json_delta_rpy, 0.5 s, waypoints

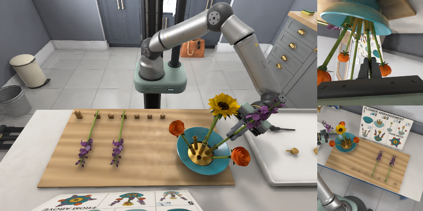R 579 277 152, 57 -79 -22, 75 61 -27, 6. Camera 868 17 593, -69 3 -72, 1 100 3

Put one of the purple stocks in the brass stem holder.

{"arm": {"position": {"x": 0.3, "y": -17.1, "z": -39.2}, "grip": 0.00}}
